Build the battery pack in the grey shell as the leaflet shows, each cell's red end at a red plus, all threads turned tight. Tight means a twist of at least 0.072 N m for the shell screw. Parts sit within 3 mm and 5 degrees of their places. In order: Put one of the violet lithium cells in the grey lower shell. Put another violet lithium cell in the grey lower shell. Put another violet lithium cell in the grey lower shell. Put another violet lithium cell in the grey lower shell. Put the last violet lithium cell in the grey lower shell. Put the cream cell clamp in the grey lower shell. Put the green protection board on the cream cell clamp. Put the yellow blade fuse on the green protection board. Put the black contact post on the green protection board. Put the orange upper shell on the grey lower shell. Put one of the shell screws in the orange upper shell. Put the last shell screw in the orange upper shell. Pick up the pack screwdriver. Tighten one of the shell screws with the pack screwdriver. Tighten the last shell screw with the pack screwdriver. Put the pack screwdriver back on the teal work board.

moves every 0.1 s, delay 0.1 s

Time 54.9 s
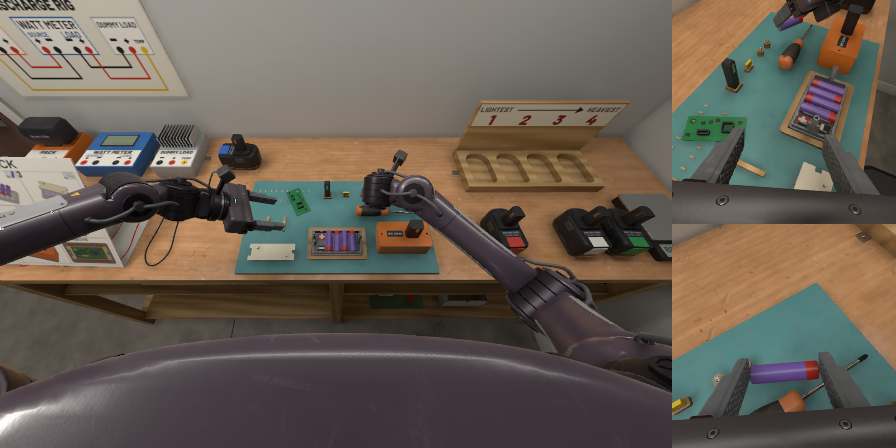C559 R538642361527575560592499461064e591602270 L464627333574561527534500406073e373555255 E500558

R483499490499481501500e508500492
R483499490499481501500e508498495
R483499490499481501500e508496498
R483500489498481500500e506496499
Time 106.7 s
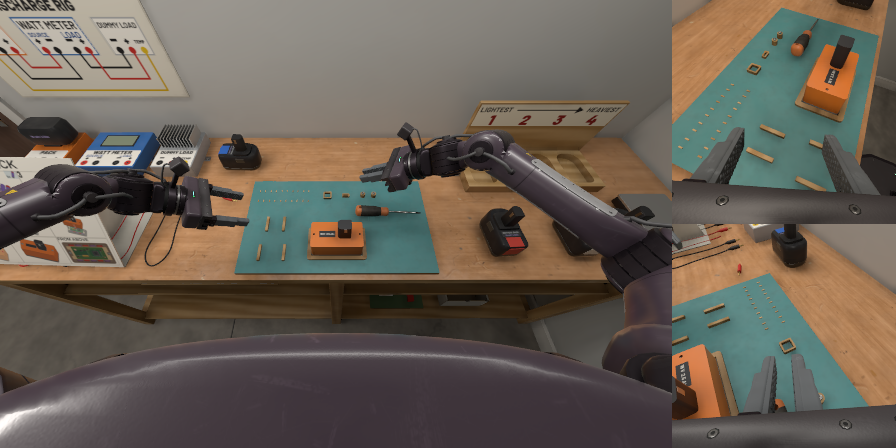C559 R520624365426558535543500590014e609578275 L444622333574561527534500406073e370551245 E500558

R511540521501508501500
R506544509
R502541501500502500500
R500531498
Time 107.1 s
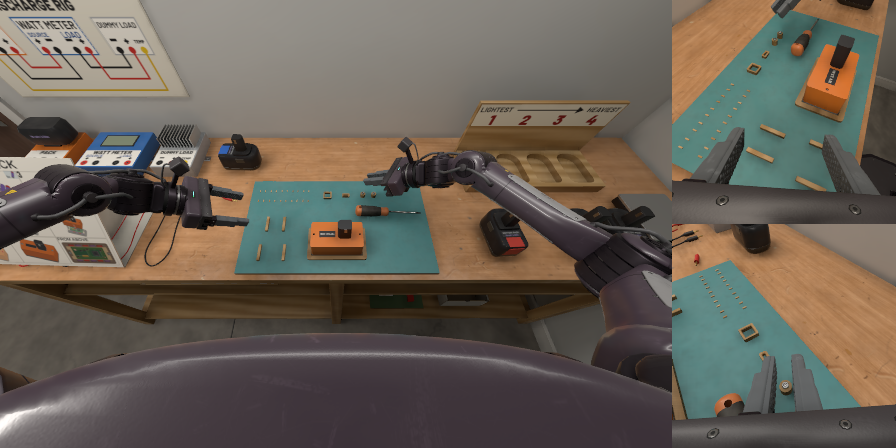C559 R523642371429557541550501587014e605584276 L444622333574561527534500406073e370551244 E500558

R500519498
R500509498
hold
hold
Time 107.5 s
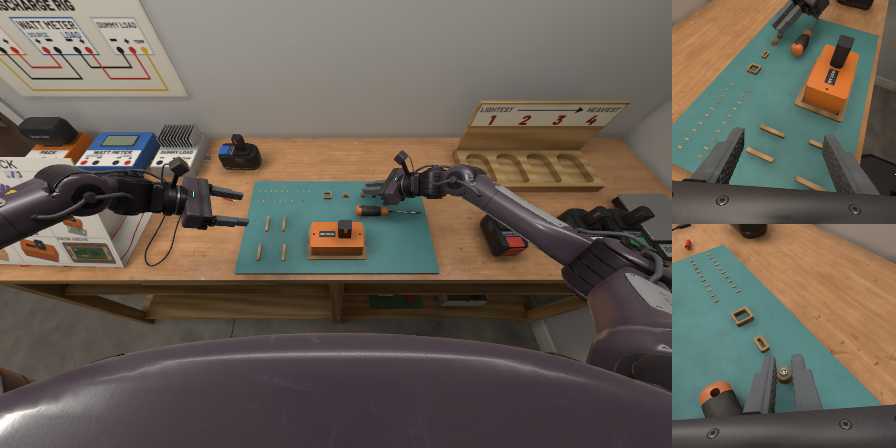C559 R523648371429557541550500586014e603586276 L444622333574561527534500406073e370551244 E500558

hold
R497503501
R493507502
R494509501500499499500
R497509500
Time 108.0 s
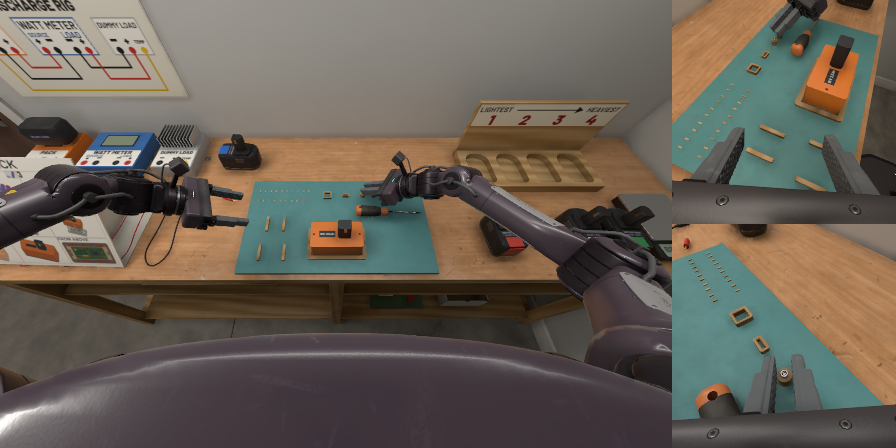C559 R521650372429557541550500586014e601587278 L444622333574561527534500406073e370551245 E500558

R500505499
hold
hold
R500499499501500500493
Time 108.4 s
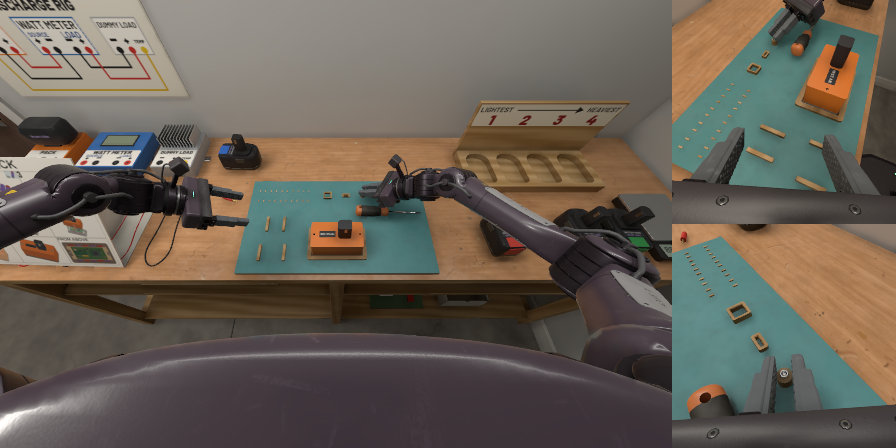C559 R520652372429558541550500587014e600587278 L444622333574561527534500406073e370551244 E500558

R500500499
hold
hold
hold
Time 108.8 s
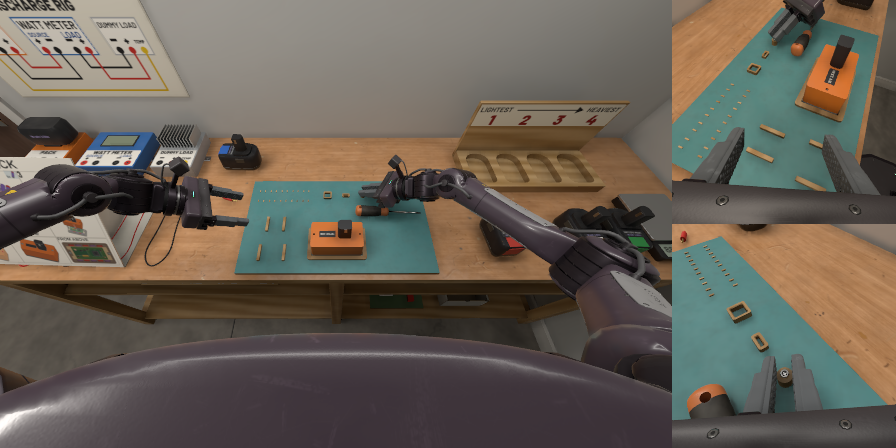C559 R520652372429557541550499587013e600588278 L444622333574561527534500406073e370551244 E500558

hold
hold
R501499499500500500497
hold
hold
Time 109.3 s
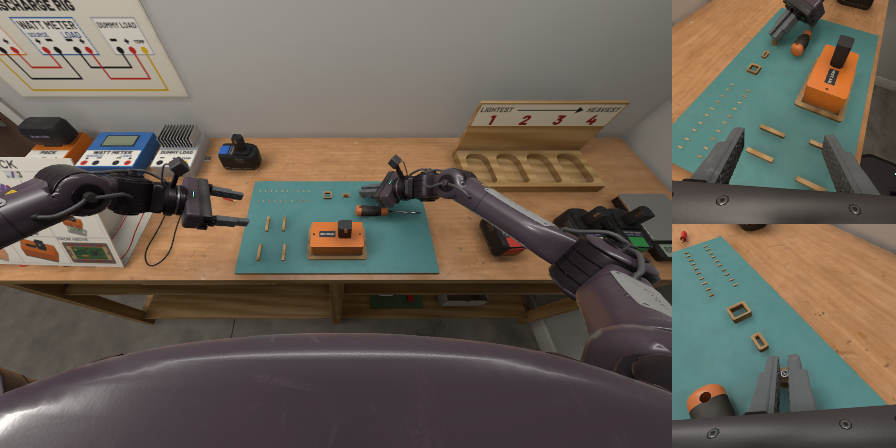C559 R520652372429557541550499587008e600587278 L444622333574561527534500406073e370551245 E500558

R500490499
R500481496500499501500
R499476481500493500500
R496476465500487500500
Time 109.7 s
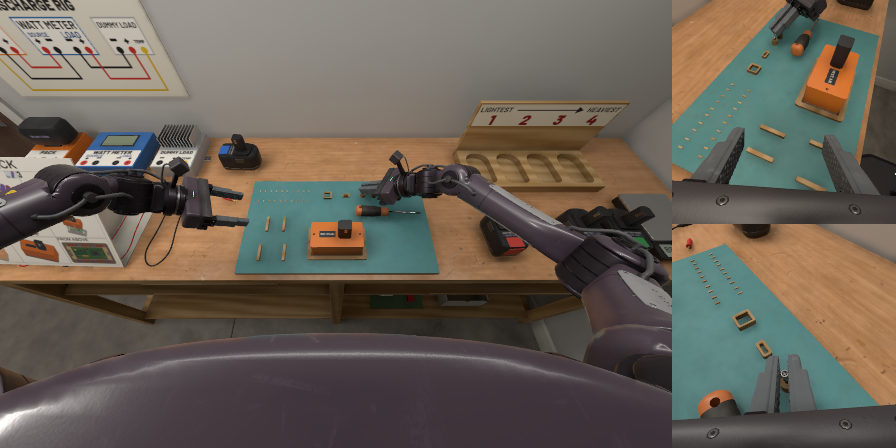C559 R520646369427557538546500589008e604585276 L444622333574561527534500406073e370551244 E500558

R494478454500485500500
R494482447500484500500
R494484444500483500500
R493485444500483501500
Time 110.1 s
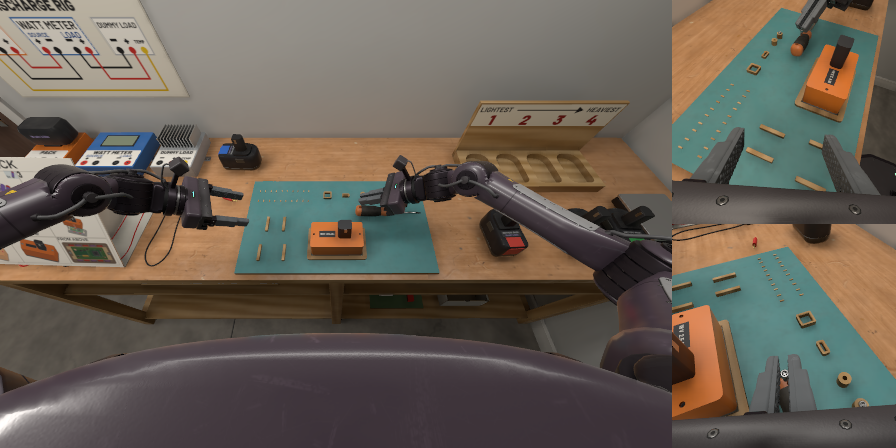C559 R517637347421558520524499597008e612580271 L444622333574561527534500406073e370551245 E500558

R493487447499483501500
R495491452499484500500
R497500469500489500500
R499508486500493500500
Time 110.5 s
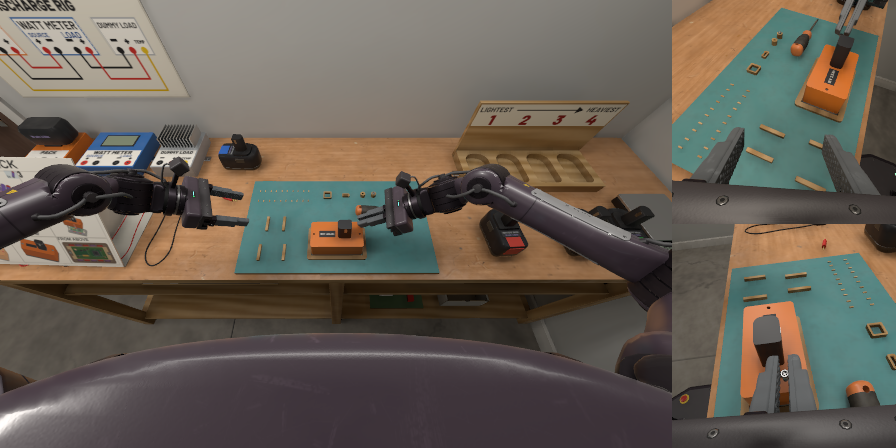C558 R514634328418557503503499600008e616576267 L444622333574561527534500406073e370551245 E500558

R500508496
hold
hold
hold
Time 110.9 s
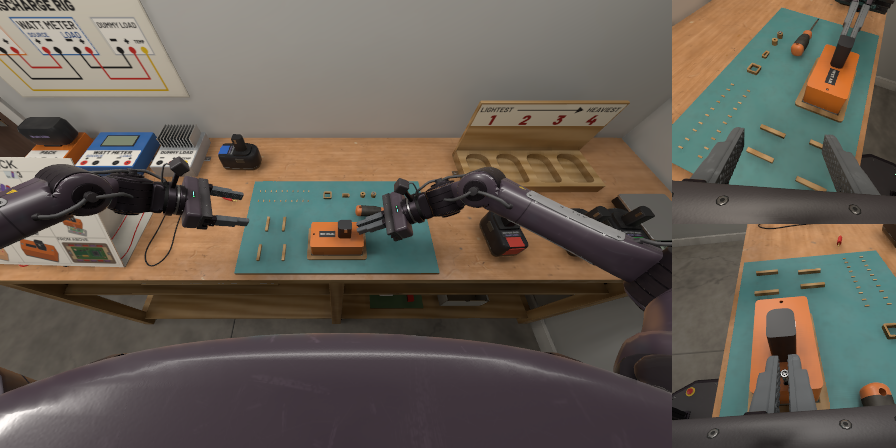C559 R514636327418558500500500600008e615577268 L444622333574561527534500406073e370551245 E500558

R501502499
R501506499
R501507499500500501500
R501506499
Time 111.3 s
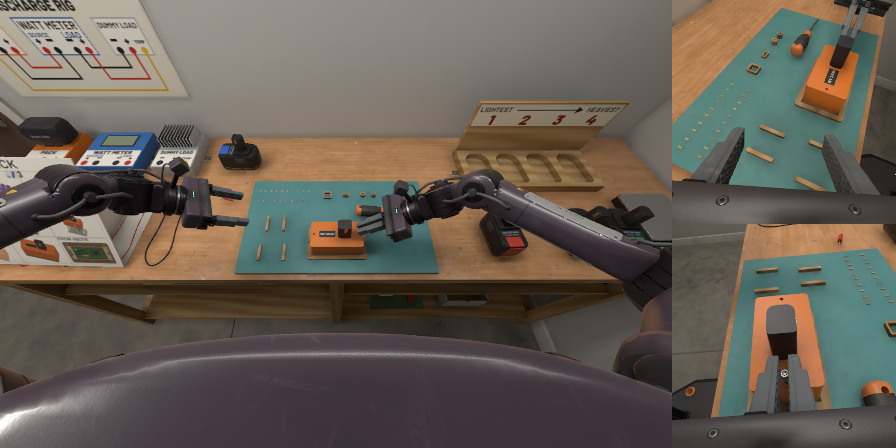C558 R514638328418557500500500600008e615578268 L444622333574561527534500406073e370551245 E500558

R500505499
R500504499
R501503499
hold
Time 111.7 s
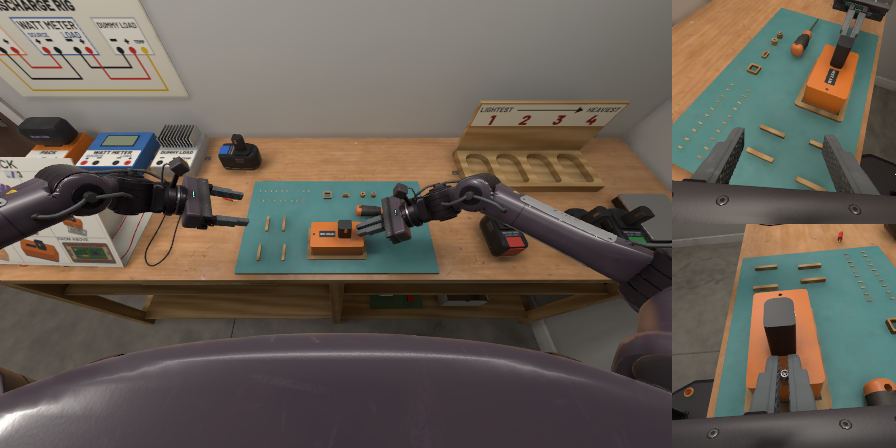C559 R514640328418557500500500600008e614578268 L444622333574561527534500406073e370551245 E500558

hold
hold
R500498499500500500507
hold
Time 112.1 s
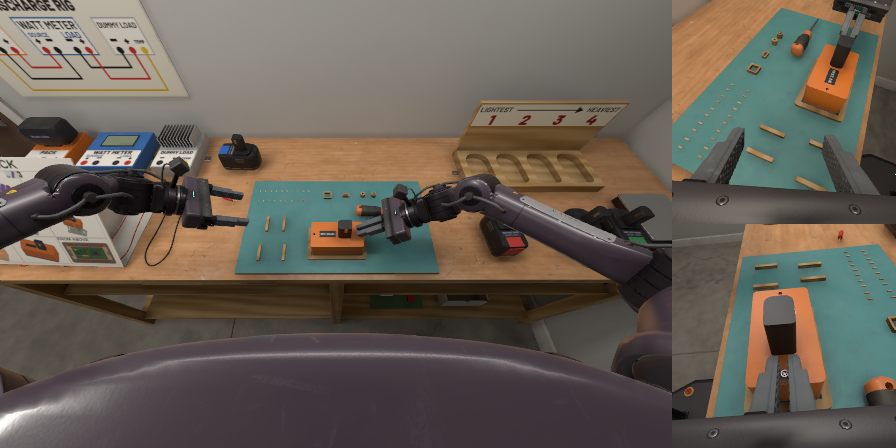C559 R514641328418557500500500600008e614579268 L444622333574561527534500406073e370551245 E500558

hold
hold
R501500498
hold
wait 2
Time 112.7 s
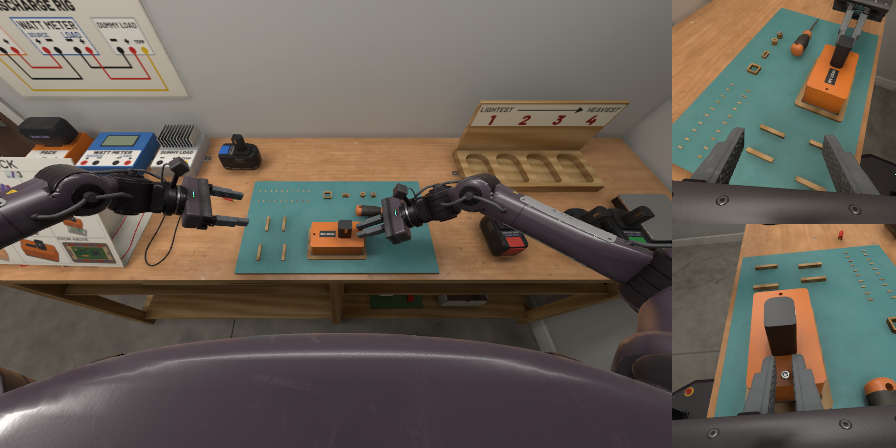C559 R514640327418557500500500600015e614578268 L444622333574561527534500406073e370551245 E500558

R501491499
R502484502500502500500
R506488515500507500500
R512497530500512500500
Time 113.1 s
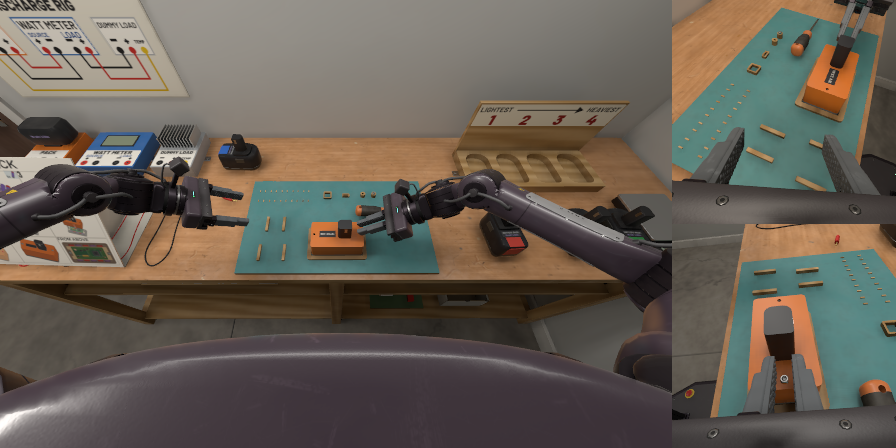C558 R515636331418557504505500600015e615577268 L444622333574561527534500406073e370551245 E500558

R516506541500515500500
R519512548500517500500
R520515549500517500500
R520515548500517500500
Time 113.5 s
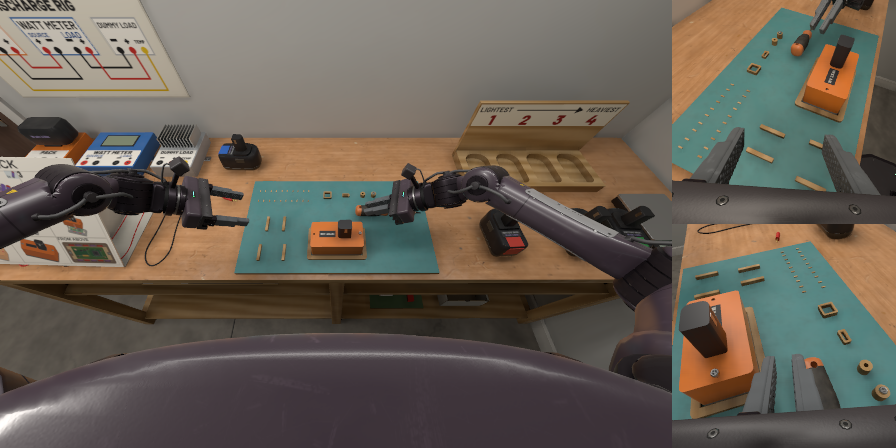C559 R523641351421557523528501596015e612580270 L444622333574562527534500406073e370551245 E500558

R519514545501516500500
R517513541501514500500
R513510531500511500500
R509505520500507500500
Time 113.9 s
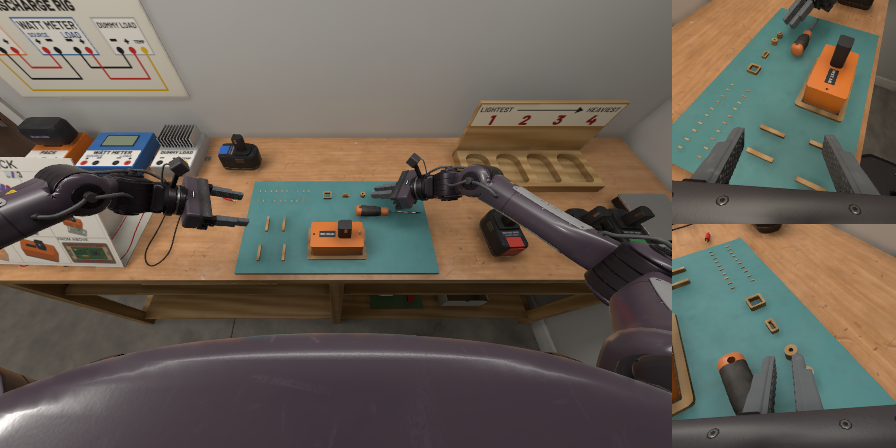C559 R530647368427557538547501588015e607583274 L444622333574561527534500406073e370551245 E500558

R505502509
hold
hold
R500499498500501500500
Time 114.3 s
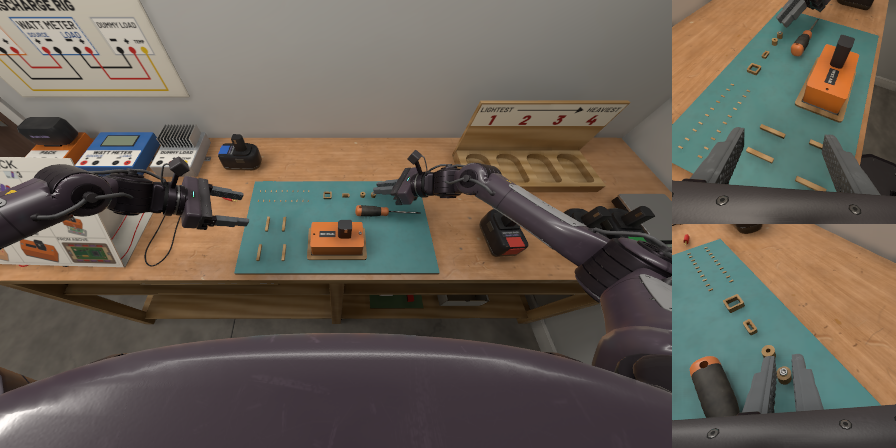C559 R531647371428557540549501587015e606584275 L444622333574561527534500406073e370551244 E500558

hold
R501499499
R500500499
R497504501501500499500
R493508502
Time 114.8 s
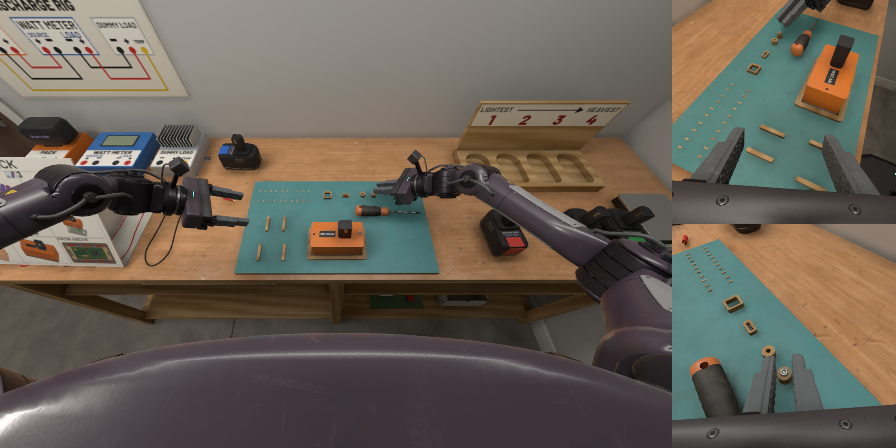C559 R531648371429557541550500586015e606584275 L444622333574561527534500406073e370551245 E500558

R494509501
R497508500
R500505499
R500501498
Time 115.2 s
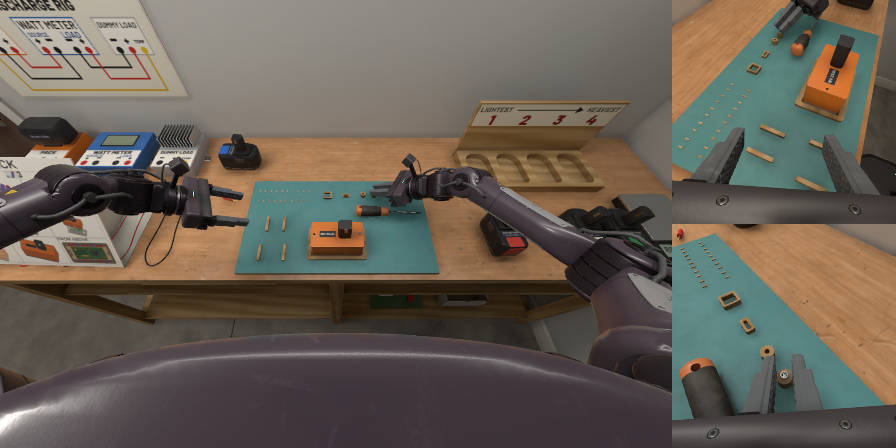C559 R529652372429557541550500586015e604586276 L444622333574561527534500406073e370551244 E500558

hold
R501499498500500500493
hold
R500500499
hold
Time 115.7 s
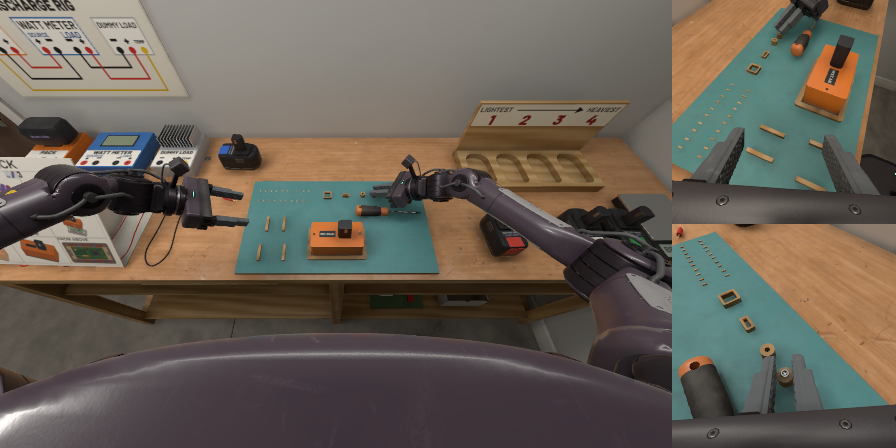C559 R529652372429557541550500586015e604586276 L444622333574561527534500406073e370551245 E500558

hold
hold
hold
hold
hold
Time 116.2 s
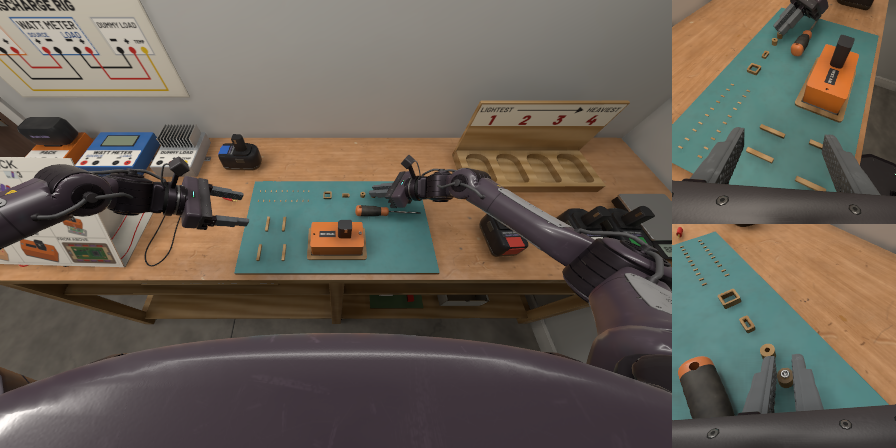C559 R529652372429557541550500586008e604586276 L444622333574561527534500406073e370551245 E500558

R501499499500500500497
hold
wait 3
R501491499
R500481499
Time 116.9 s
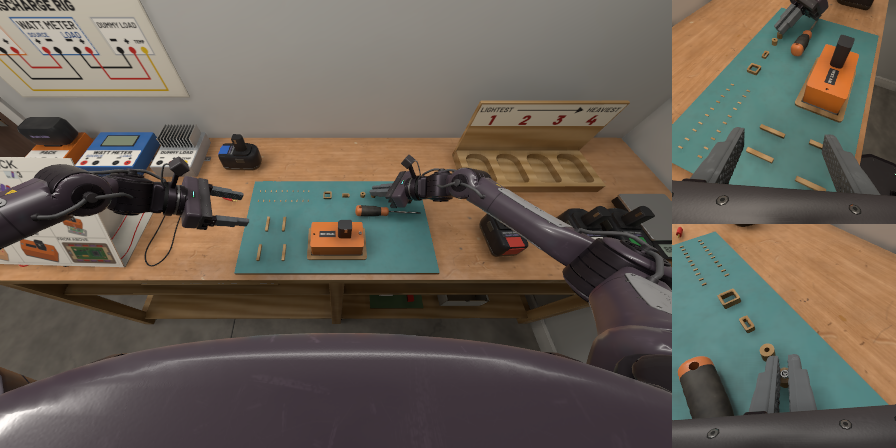C559 R529652372429558541550500586008e604585276 L444622333574561527534500406073e370551245 E500558

R499469498500503500500
R497463495500507500500
R486467485500510500500
R474478474500511501500
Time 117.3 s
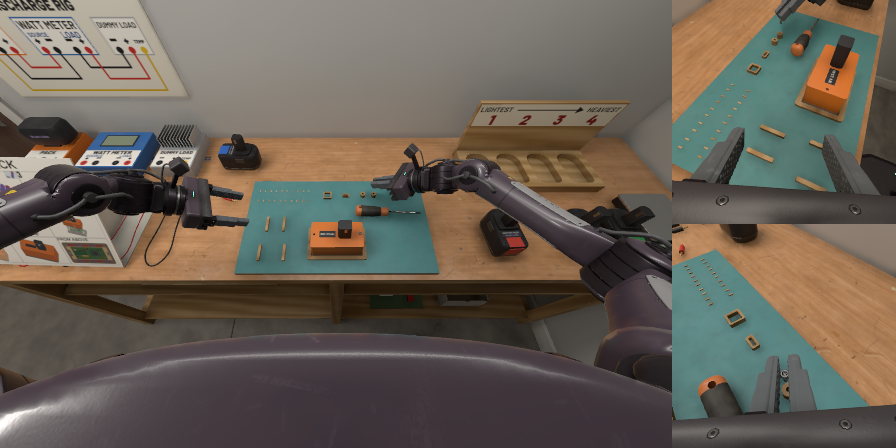C559 R528638371433558546556500583008e610582271 L444622333574561527534500406073e370551244 E500558

R468486468501510501500
R466491467501510500500
R465495466500510500500
R465497466500509500500
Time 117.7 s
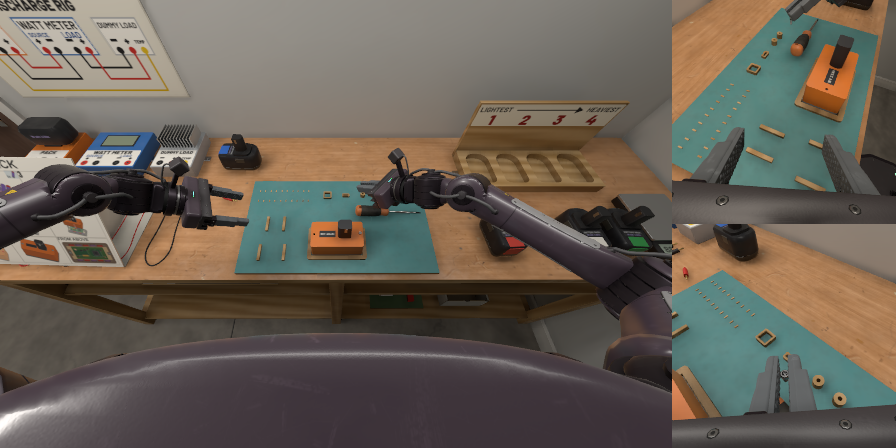C558 R513633357441557557569499573008e611586267 L444622333574561527534500406073e370551245 E500558

R466498466500509500500
R466499465500509500500
R466499465500509500500
R466499466501509501500
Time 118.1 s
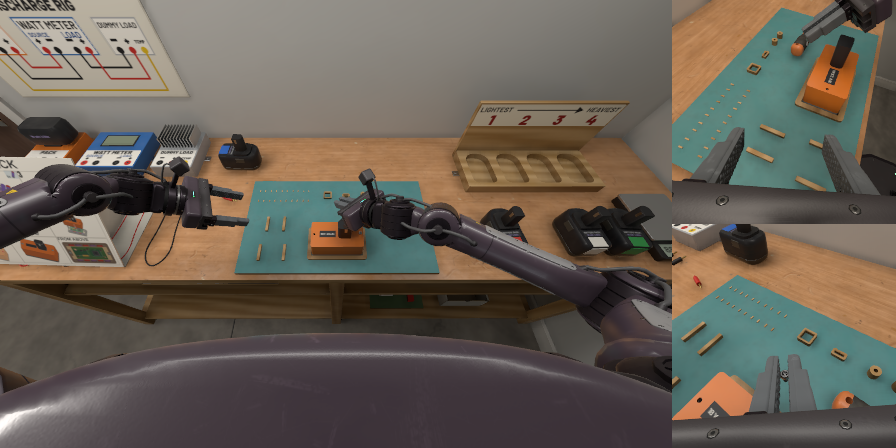C558 R498632342449557564578500562008e604594266 L444622333574561527534500406073e370551245 E500558

R469501468501509501500
R474503472500508500500
R484507482500506500500
R495511493500504500500
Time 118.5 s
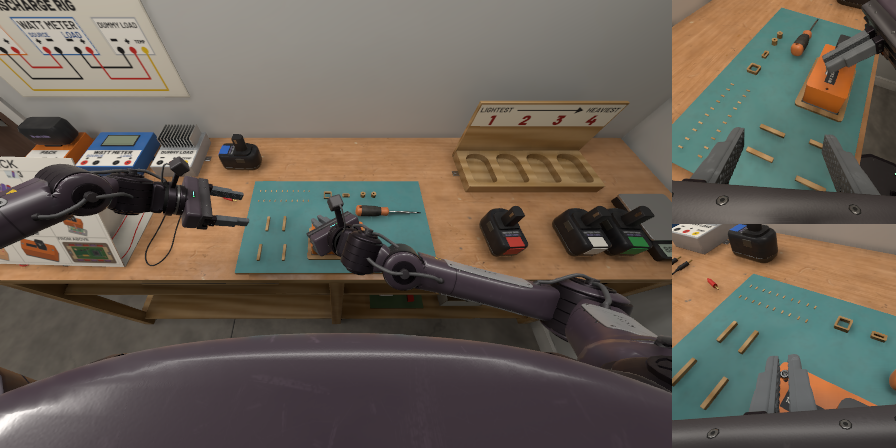C558 R485633330457557570585500553008e595601268 L444622333574561527534500406073e370551245 E500558

R501508499
hold
hold
hold
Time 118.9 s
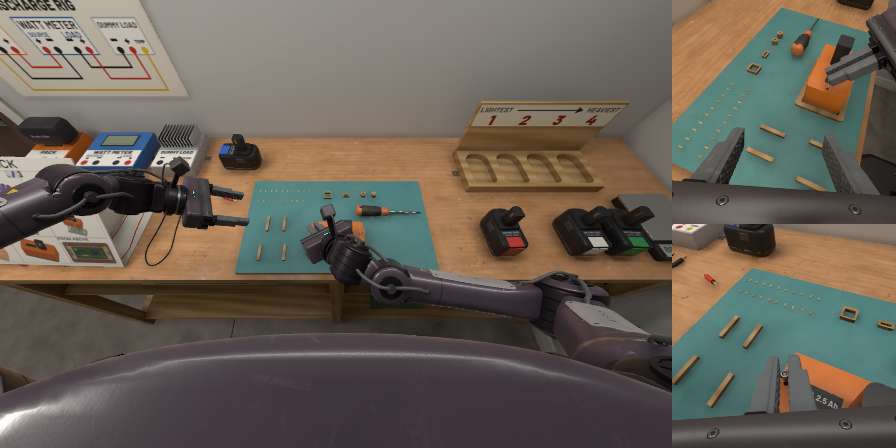C558 R484636329459557571586500550008e594601268 L444622333574561527534500406073e370551245 E500558

hold
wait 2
R500500499
hold
hold
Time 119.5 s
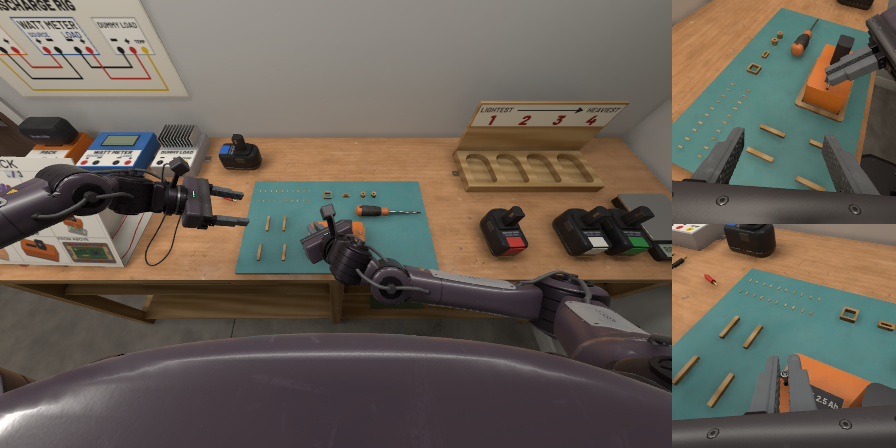C558 R484636329459557571586500550008e594602268 L444622333574561527534500406073e370551245 E500558

hold
R501502498
R501506498
R501507498
R502505499
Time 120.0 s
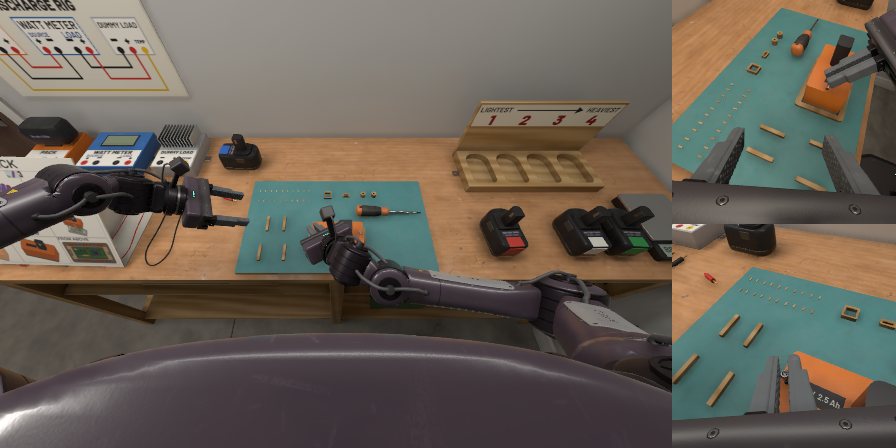C558 R484638329459557571586500550008e594602268 L444622333574561527534500406073e370551245 E500558

R502504499
R501505499
hold
hold
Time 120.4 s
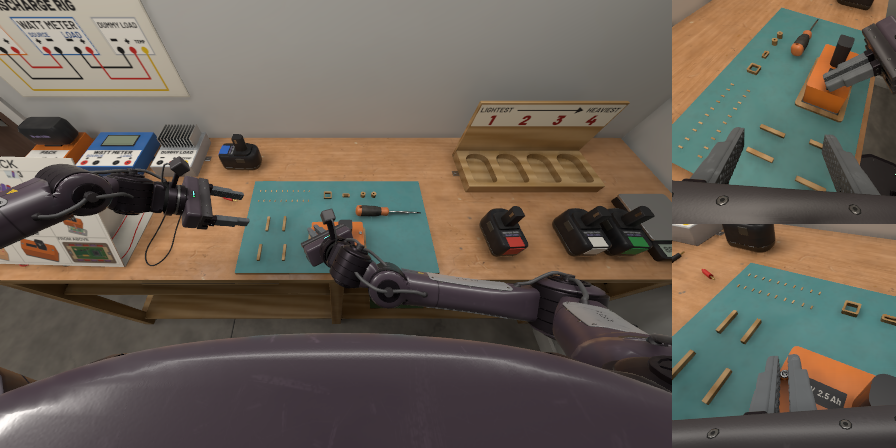C558 R484640329459557571586500550008e594602268 L444622333574561527534500406073e370551245 E500558

hold
R501499499500500500507
hold
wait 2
R501499498
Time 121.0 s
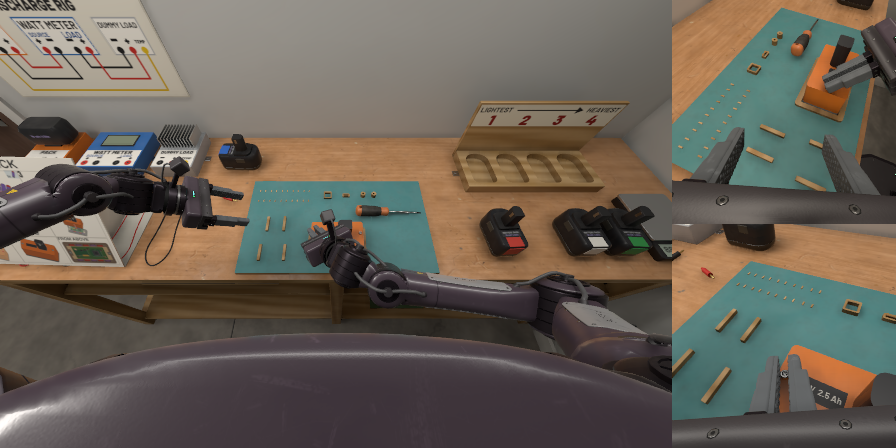C558 R484640329459557571586500550015e594602268 L444622333574561527534500406073e370551245 E500558

hold
hold
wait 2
R501491499 L510497501500501500479
R501481499500498500500 L521495505500503499500
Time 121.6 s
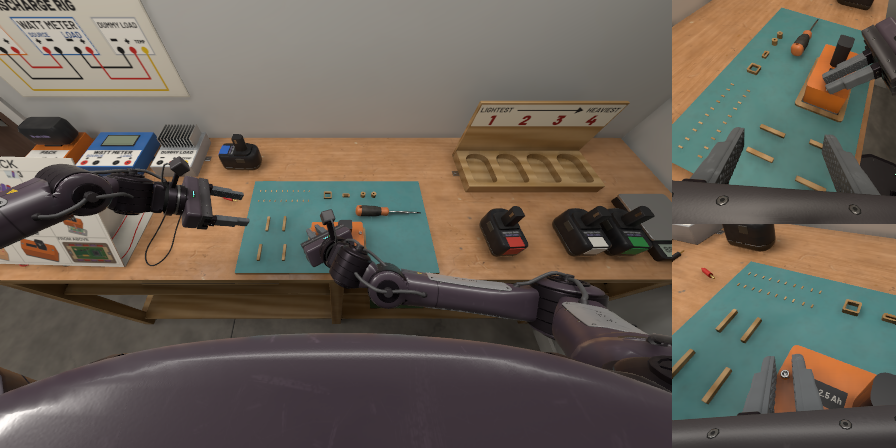C558 R484639329459557571586500550015e594602268 L445622334574561527534500406073e370552246 E500558

R503470501500493500500 L534493509500505499500
R508465503501488500532 L543491512501507498500e510502533
R523474510501484501500 L550488513501508498500
R538487516500483500500 L552488513501508498500
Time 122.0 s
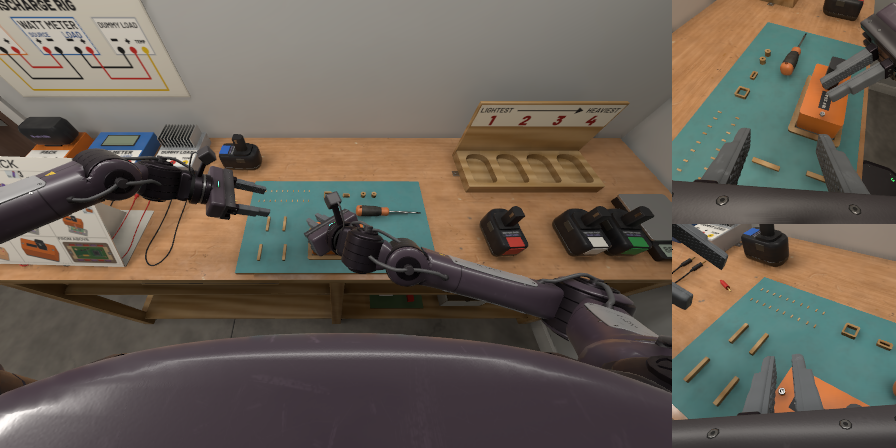C558 R489627332448556564577499564017e602597265 L463619339578559519524500403052e375553260 E500558

R546495519499483500500 L553489513501508498500
R547498521499483500500 L553489514500508497500
R546500521499483500500 L552488514500508497500
R546499521500484500500 L551488513501508498500
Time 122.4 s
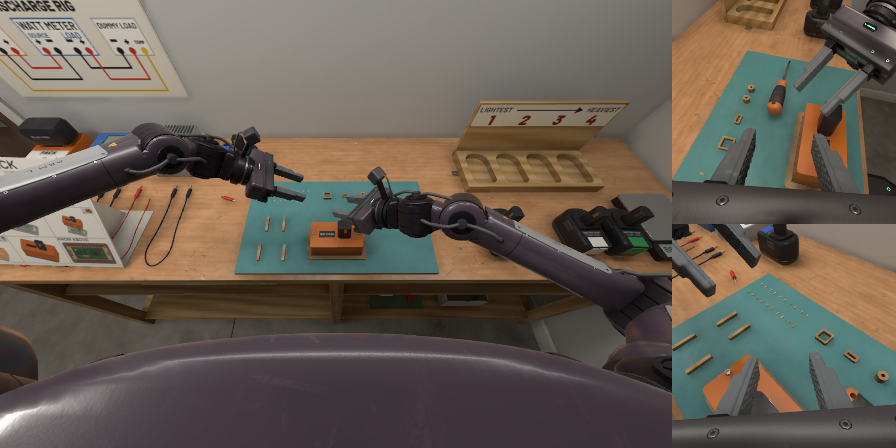C559 R508626341434557548559500581047e615583261 L485614345582556509512499401052e384556277 E500558

R546499521500484500500 L548489512501507498500
R546500520500484500500 L543490511501506498500
R545501520500483500500 L533492508501505498500
R542506518500483500500 L522494505500504498500
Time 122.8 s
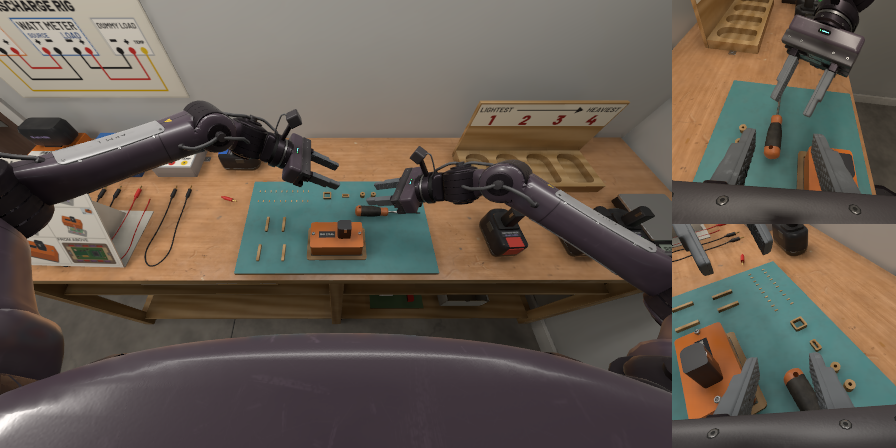C559 R529626350424558530537500593047e618576263 L504610350584554501502500400052e396557290 E500558

R531519513500482500500 L510497502
R520533506500482500500
R509541501500484500500
R502542498500486499500
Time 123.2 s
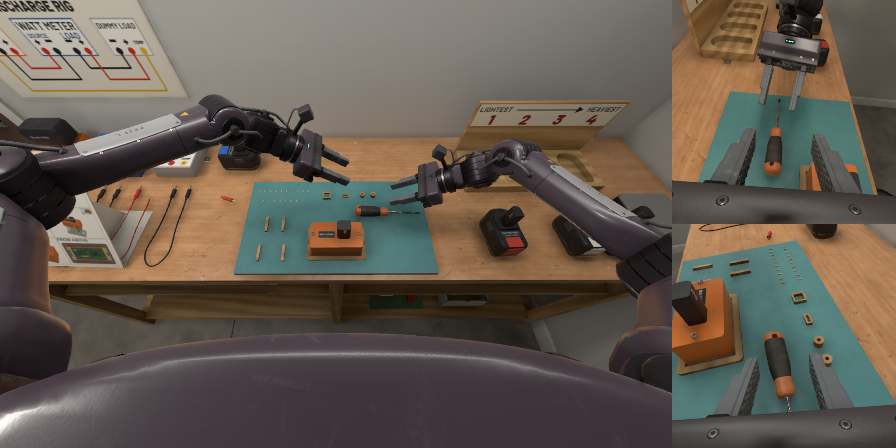C559 R539639354418557510512500599047e610576275 L507609351585553500500500400052e399557291 E500558

R499534497501490499500
R500522497501494499500
R501511497500497499500e489497513
hold
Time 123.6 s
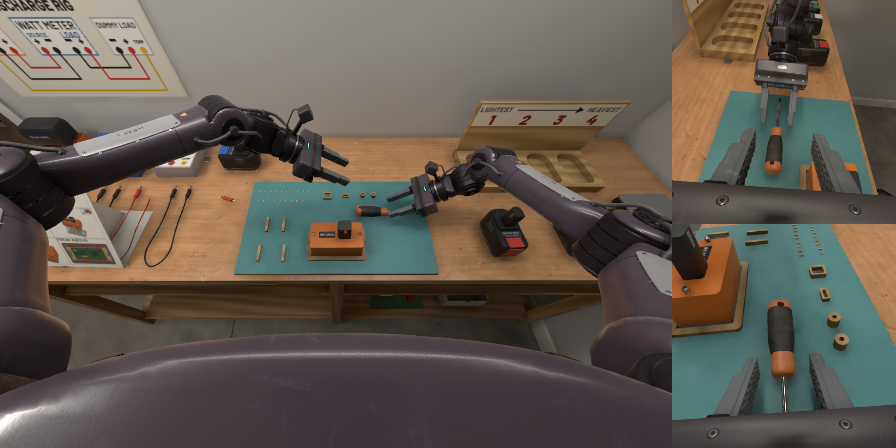C559 R539650353418557500500500600047e603576283 L507609351585553500500500400052e399557291 E500558

R500499498500500500500
hold
hold
hold
R499499499
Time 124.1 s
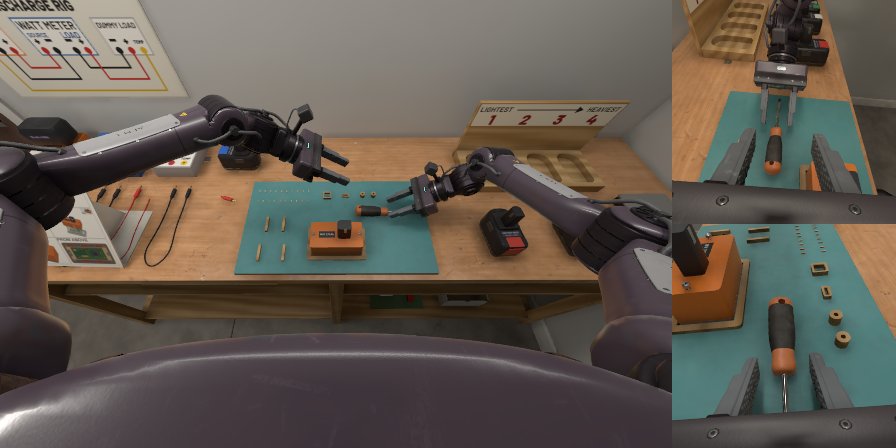C559 R539650353418557500500500600047e603576283 L507609351585553500500500400052e399557291 E500558

L499499498
hold
hold
L499499499
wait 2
R494503498 L499499498
R489508497e495501505
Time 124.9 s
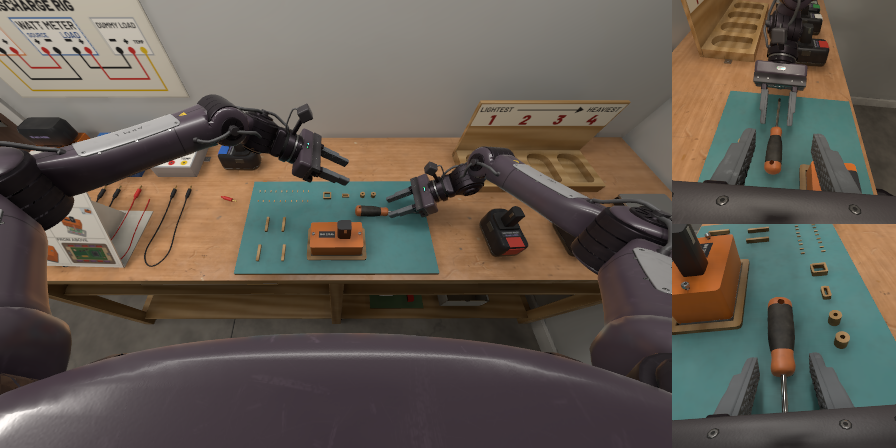C559 R538651354418557500500500600047e602576283 L507609351585553500500500400052e398557291 E500558

R490510497e495500505 Le503496502
R495508497e494501505
R499505498 L500499499501500500500
hold
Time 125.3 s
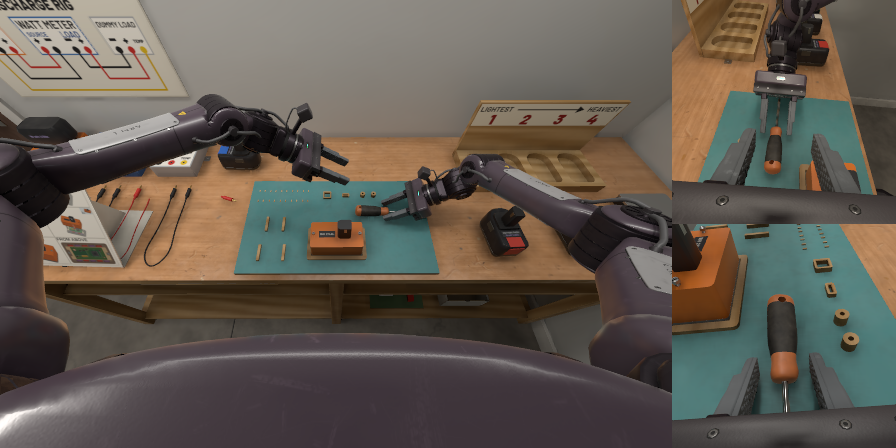C559 R536654353418557500500500600047e601576284 L507609351585553500500500400052e399555291 E500558

hold
R499499498500500500472
hold
hold
hold
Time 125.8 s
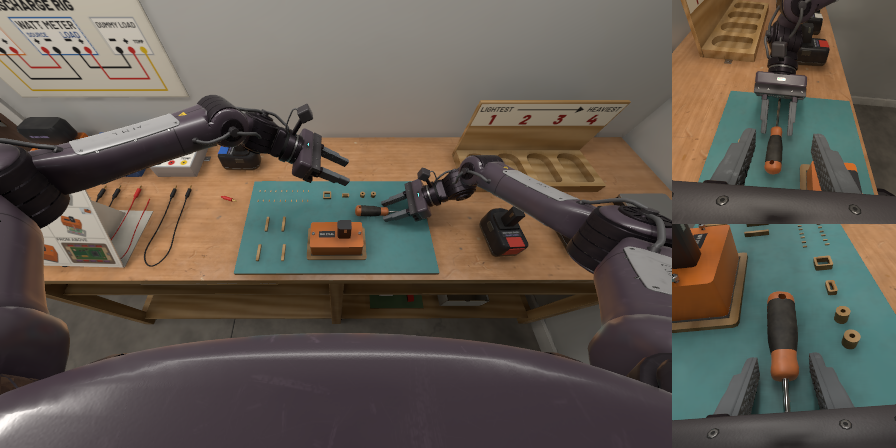C559 R536655353418557500500500600034e601576284 L507609351585553500500500400052e398555291 E500558

hold
hold
hold
R499499499500500500490
hold
L499499499
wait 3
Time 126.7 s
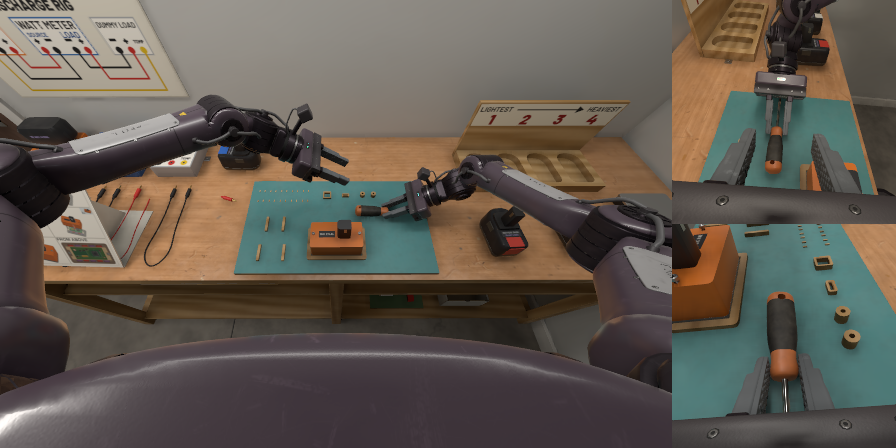C559 R536655353418557500500500600026e601576284 L506609351585553500500500400052e398555291 E500558

hold
hold
R498499498
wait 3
R499490498500500502500
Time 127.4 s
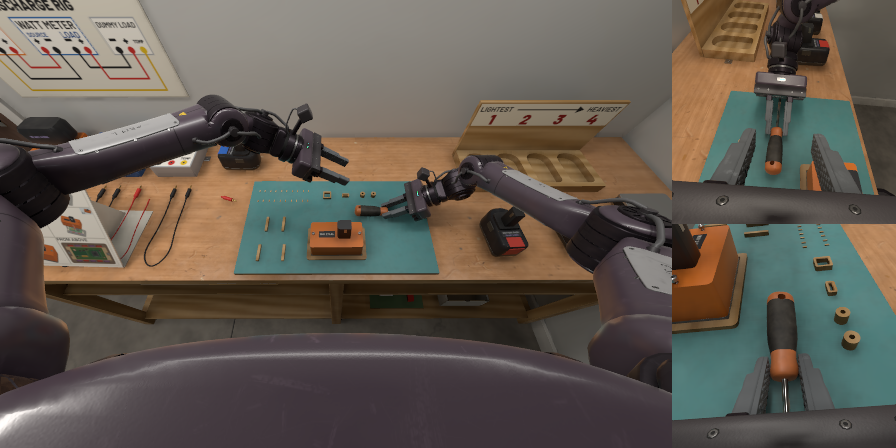C559 R536655353418557500500500600026e601576284 L507609351585553500500500400052e398555291 E500558

R498481498500500505500e504492500
R496473498500500510500
R493467496500500515500
R491463495500500518500
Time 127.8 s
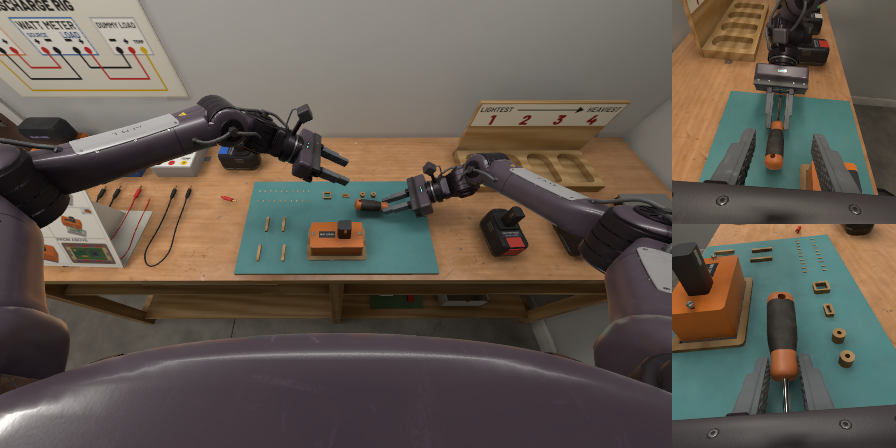C559 R534644353411545500501500600026e605574282 L507609351585553500500500400052e398555291 E500558

R490461495501500519500
R490462495501500518500
R492466495500500517500
R493474496500499513500
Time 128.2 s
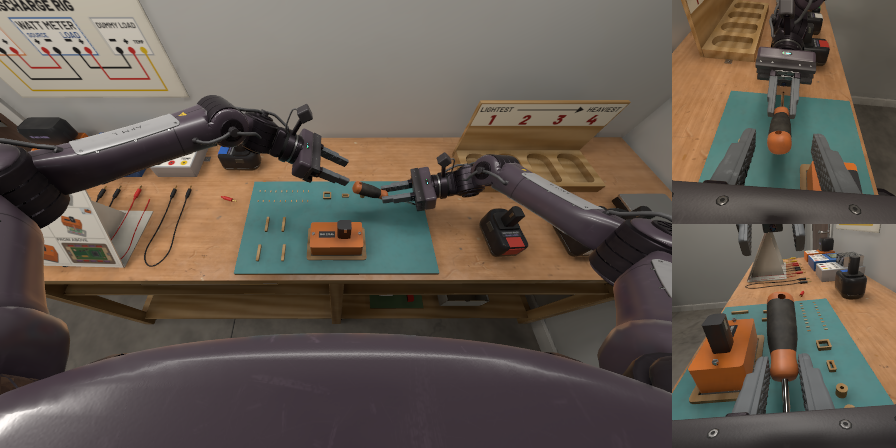C559 R530628351402519501501500600026e607577277 L506609351585553500500500400052e398555291 E500558

R495483497500499509500
R497491498
R499497498
hold
